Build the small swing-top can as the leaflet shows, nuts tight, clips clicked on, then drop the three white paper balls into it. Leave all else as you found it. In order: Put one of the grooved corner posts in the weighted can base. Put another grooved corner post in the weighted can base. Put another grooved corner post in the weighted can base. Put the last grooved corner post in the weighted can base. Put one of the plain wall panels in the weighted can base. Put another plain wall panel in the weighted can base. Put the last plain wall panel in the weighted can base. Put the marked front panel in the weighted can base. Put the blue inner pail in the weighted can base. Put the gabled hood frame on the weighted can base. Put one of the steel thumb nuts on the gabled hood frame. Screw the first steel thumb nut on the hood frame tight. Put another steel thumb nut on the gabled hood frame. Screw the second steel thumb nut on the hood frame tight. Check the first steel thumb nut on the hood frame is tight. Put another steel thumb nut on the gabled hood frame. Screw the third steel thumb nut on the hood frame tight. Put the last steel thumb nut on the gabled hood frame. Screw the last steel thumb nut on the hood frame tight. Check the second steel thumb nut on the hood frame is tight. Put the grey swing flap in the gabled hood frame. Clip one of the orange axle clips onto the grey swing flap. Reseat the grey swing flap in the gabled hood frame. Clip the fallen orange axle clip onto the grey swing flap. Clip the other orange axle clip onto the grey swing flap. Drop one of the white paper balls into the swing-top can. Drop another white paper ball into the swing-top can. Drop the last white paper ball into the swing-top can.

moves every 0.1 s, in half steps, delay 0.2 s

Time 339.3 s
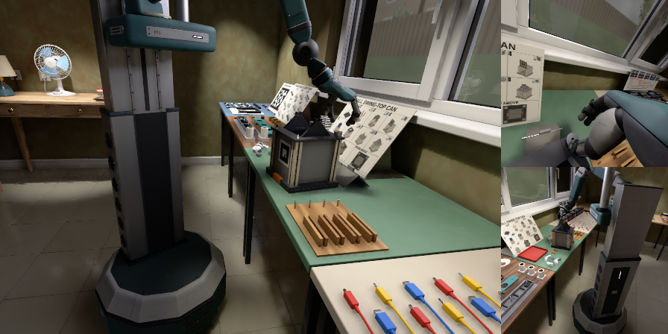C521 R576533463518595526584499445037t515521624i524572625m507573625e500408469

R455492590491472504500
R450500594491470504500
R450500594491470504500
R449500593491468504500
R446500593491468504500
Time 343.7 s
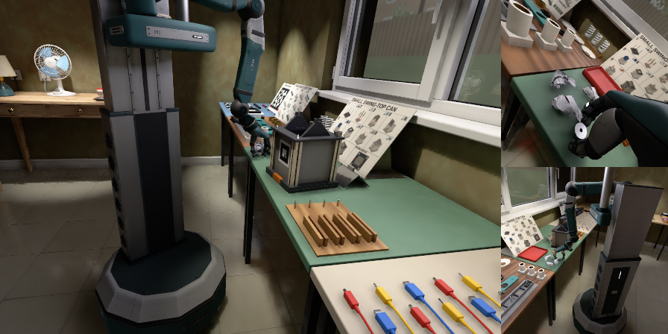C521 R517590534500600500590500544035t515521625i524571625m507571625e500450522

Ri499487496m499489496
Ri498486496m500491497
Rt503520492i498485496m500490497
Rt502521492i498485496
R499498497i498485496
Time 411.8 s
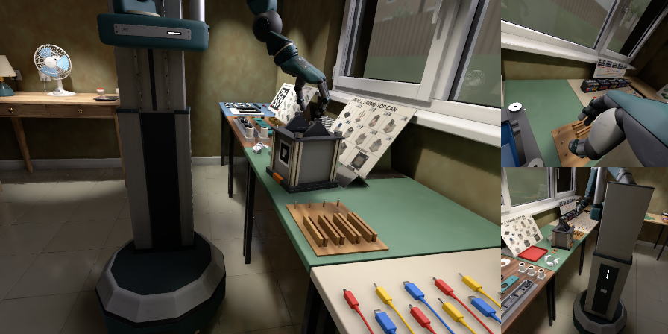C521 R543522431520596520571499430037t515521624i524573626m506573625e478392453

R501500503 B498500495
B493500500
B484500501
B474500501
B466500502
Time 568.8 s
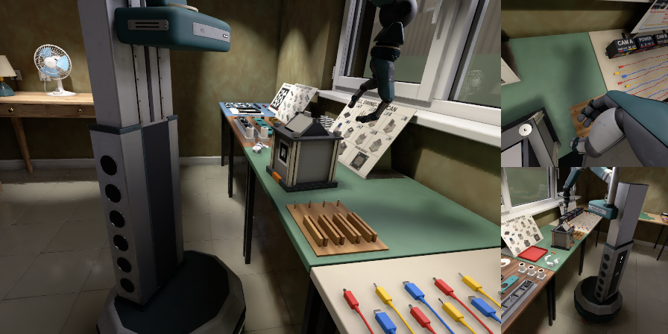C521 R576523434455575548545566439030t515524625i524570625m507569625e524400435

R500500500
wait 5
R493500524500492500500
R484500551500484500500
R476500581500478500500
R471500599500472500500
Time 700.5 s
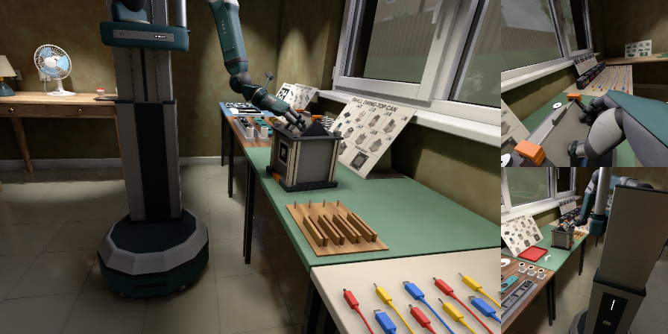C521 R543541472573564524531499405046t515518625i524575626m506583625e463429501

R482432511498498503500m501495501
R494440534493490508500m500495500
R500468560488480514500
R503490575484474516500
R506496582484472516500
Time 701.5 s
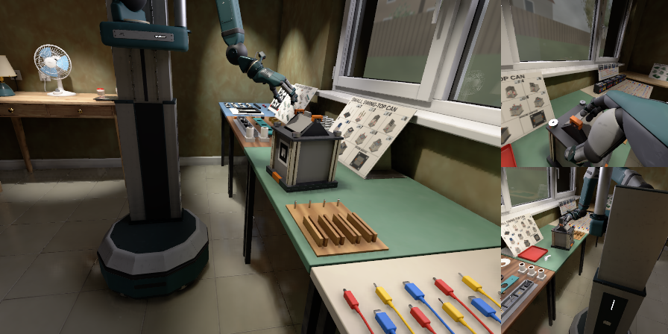C521 R535525497552581527559489420060t515509625i524584626m506584625e460405512

R501498579484470512500
R499500578484470512500
R497498577484470512500
R494498575484470512500
R491498576483470509500
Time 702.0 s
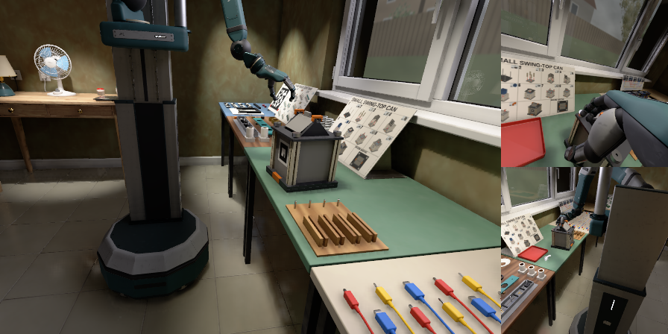C521 R535526517534591525580486442060t515509625i524584626m506584625e461401523

R487500574483470509500
R488498572483470509500
R486498573483470509500
R484500572484468507500
R480500570484468507500
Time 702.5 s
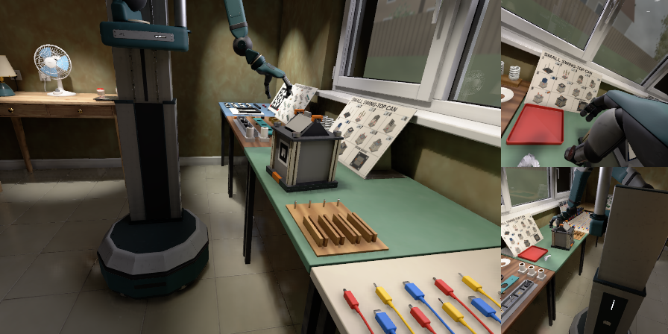C521 R531525536520596518594486470060t515509625i524584626m506584625e460398533

R479500569484468507500
R479500569484468507500
R477498568485468505500
R475500567485468505500
R475502567484468504500
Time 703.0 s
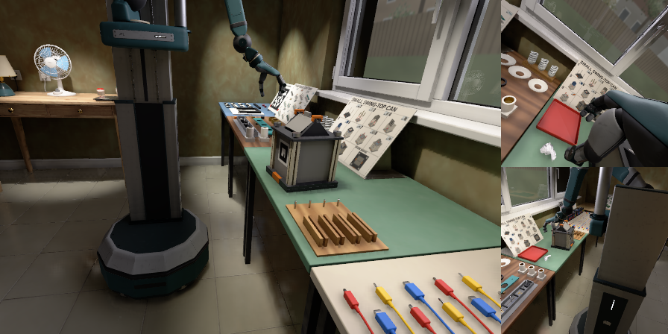C521 R526526552510599507599490498060t515509625i524584626m506584625e459395543

R476508565485468505500
R476516565485468505500
R477534560486470504500
R480554555487472502500
R485572542492480502500
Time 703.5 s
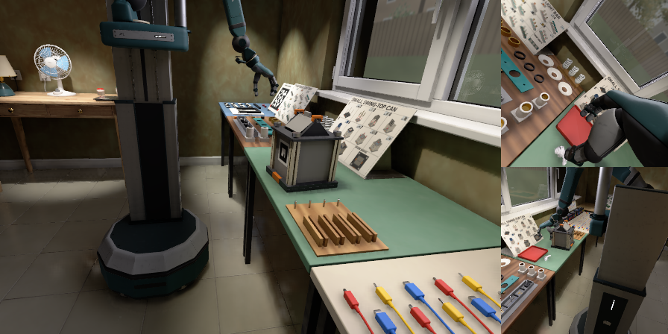C521 R519528570505600493595497532060t515509625i524584626m506584625e457394553

R491582523496490500500
R494586510498496499500
R498586503
R499576502500500500500
R497558501
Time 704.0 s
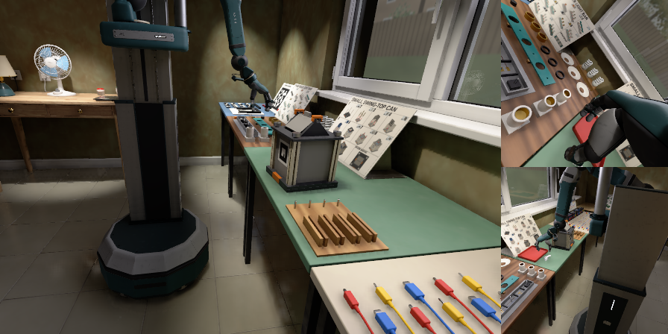C521 R516549577506599488590500544060t515509625i524584626m506584625e464410560

R497536501
R498516499
hold
hold
hold
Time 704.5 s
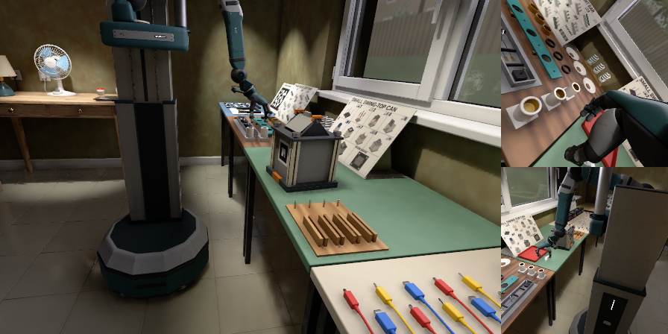C521 R516561577506599488590500544060t515509625i524584626m506584625e467423561

B502500501
B506500505
B513500511
B521500517
B528501522
R500500500 B534501528
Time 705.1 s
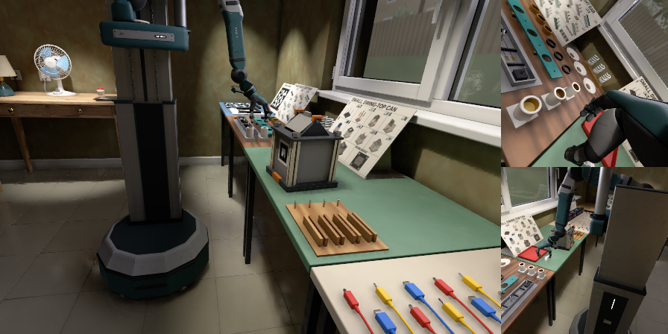C521 R516561577506599488589500545060t515509625i524584626m506584625e468423560

B540501531
B545501535
B551502541
B556502546
B560503548
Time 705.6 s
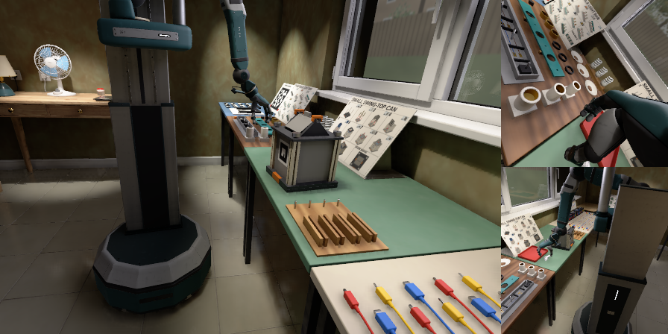C521 R518561573507599489585500553060t515509625i524584626m506584625e471423550

R500500500 B564503551
B567503552
B569504554
B571504557
B572504556
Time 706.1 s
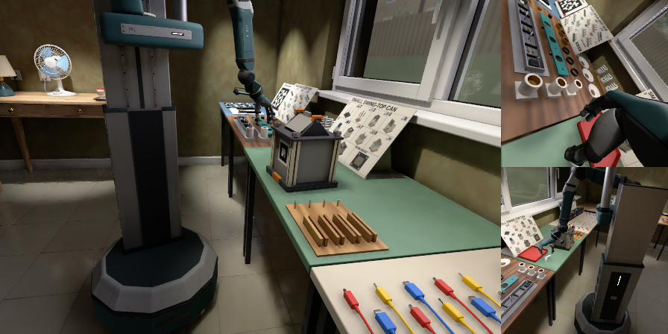C521 R522561565509599490572500569060t515509625i524584626m506584625e480423534

B572504556
B572504556
B570504555
B568504553
B566503551
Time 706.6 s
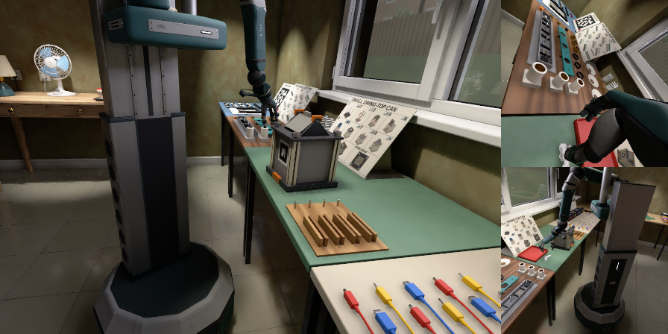C521 R528561557511599493555500583060t515509625i524584626m506584625e494423519

B563503548
B559503547
B554503543
B549502538
B544502533
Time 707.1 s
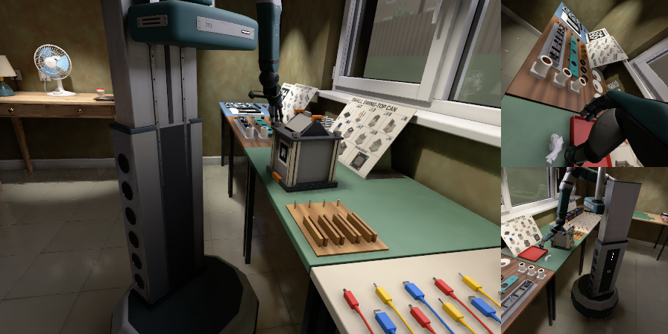C521 R535561551512599495538500593060t515509625i524584626m506584625e509423507

B538502530
B532501525
B525501518
R500498500 B518501514
R501498498 B511501509
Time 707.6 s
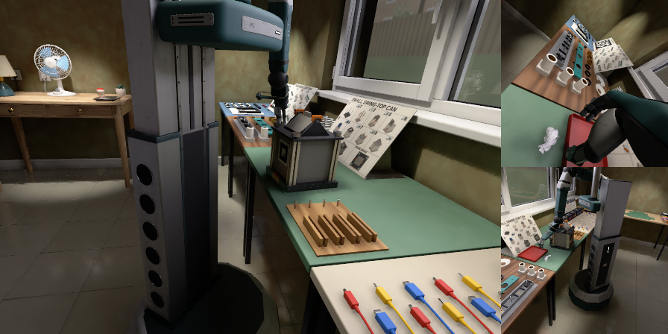C521 R540561548513599496526500597060t515509625i524584626m506584625e520423501

hold
hold
hold
R500500500
hold
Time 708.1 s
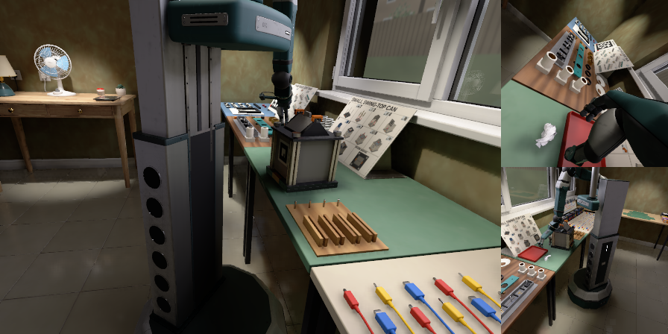C521 R542561547513599497523500597060t515509625i524584626m506584625e523423500

hold
hold
hold
hold
hold
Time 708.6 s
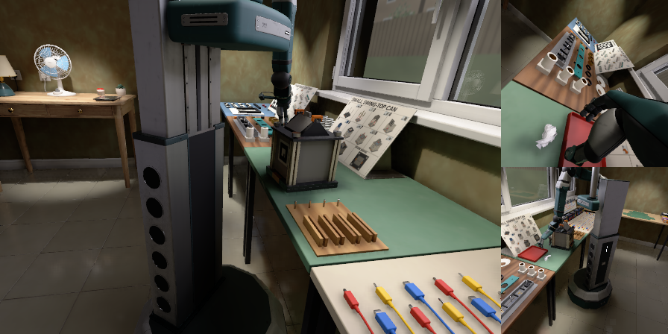C521 R542561548513599497523500597060t515509625i524584626m506584625e523423500

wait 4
R497524501t500494500i500506500m500506500
R495550501500498500500t500492500i500508500m500508500
R492576502
R489590503500498500500
R492582502
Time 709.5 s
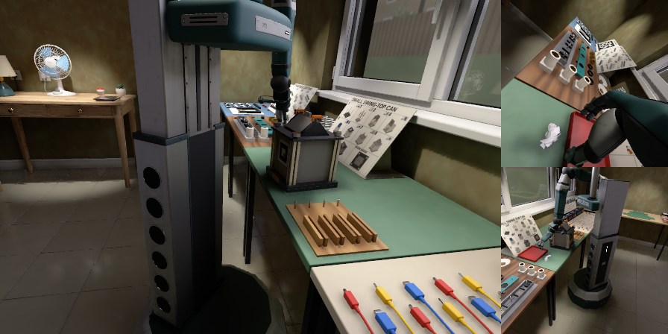C521 R541566548513599497522500597068t515505625i524589626m506589625e523428501

R495566501501498498500
R497556501
R498548499
R498528499
hold
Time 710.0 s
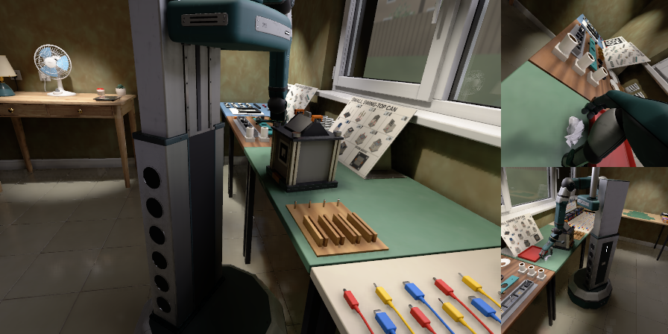C521 R540586548513599497521501598076t515501625i524592626m506592625e522448502

hold
Rt500504500i500495500m500494500
Rt500510500i500489500m500488500
Rt500510500m500488500
Rt500510500i500489500m500488500
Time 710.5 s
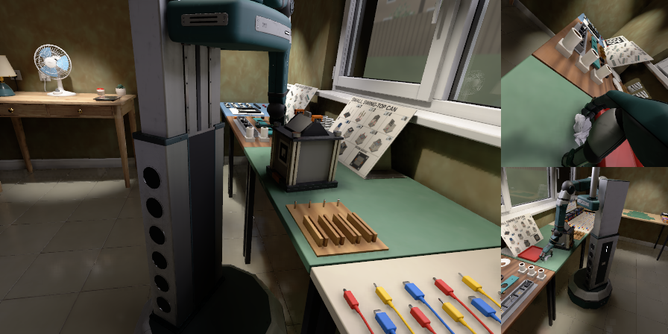C521 R539590548513599497521500598072t515503625i524590626m506589625e522452502

Rt500509500i500489500m500488500
Rt500509500i500488500m500488500
Rt500509500i500487500m500489500
Rt500510500i500494500m500495500
Ri500497500
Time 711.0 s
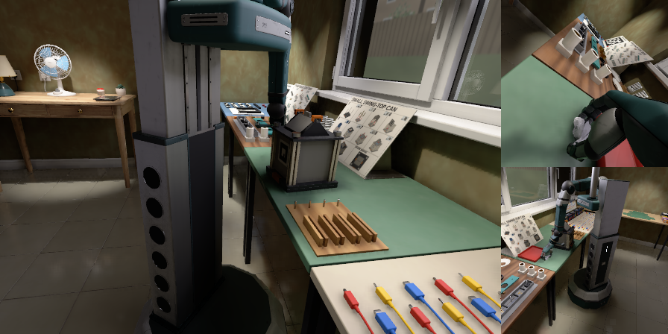C521 R539590548513599497521500598038t515518625i524572626m506570625e522452502

Rt501510497i500494498m500494498
Rt501518495i499487497m500488497
Rt502524492i498484496m500485495
hold
Rt501512496
